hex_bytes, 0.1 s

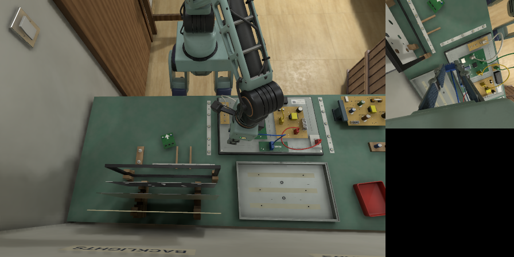R 99 656 227, -7 99 8, 15 -7 99, 29. Base. Camera 880, -5 93 36, 100 5 0

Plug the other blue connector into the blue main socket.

77482882F7FA7227BEDB5800800800
